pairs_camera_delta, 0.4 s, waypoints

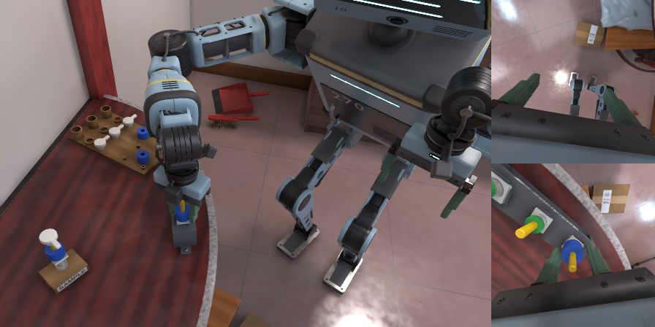R -142 110 890, -9 71 70, 90 35 -24, 43. L 305 52 707, -9 71 70, -77 -49 40, 110. Base. Camera 805, 9 -71 -70

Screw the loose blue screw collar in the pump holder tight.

R: position x=+0 y=+0 z=+0 rotation rx=+0.6 ry=-4.9 rz=-4.9 | L: position x=+0 y=+0 z=+0 | base forward=+0 left=+0 turn_left=+0.0
